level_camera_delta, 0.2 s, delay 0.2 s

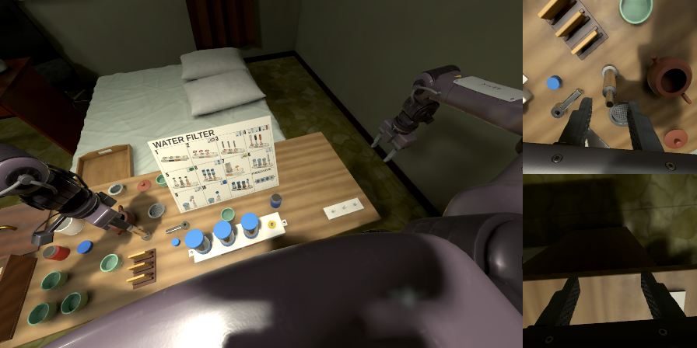R 471 553 462, 0 100 0, 32 0 -95, 66. L -425 535 173, 0 100 0, -89 0 45, 38. Base. Camera 1482, 0 84 54, 100 0 0

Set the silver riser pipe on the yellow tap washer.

R500500500500500500500 L500562500 B500500500
